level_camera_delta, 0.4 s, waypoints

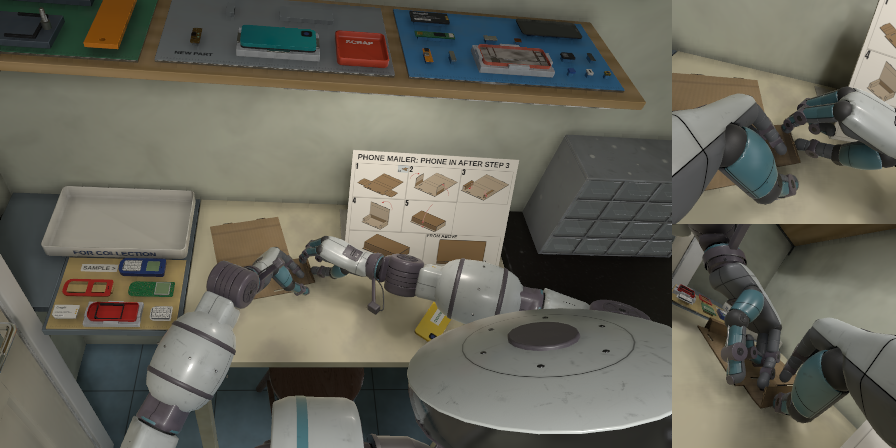R 58 1089 801, -53 79 30, -70 -61 38, 8, tips 20 38 153, 23 78 155, 9 54 93. L 34 1097 754, 71 70 6, 25 -17 -95, 20, tips 21 -30 153, 22 -85 155, 9 -54 93. Base. Camera 1122, 8 75 65, 99 -11 0

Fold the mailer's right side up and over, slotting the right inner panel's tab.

R493490497500499501492t509503499i500500500m500500500 L501509498497500500502t500500500i497495501m500500500 B500500500
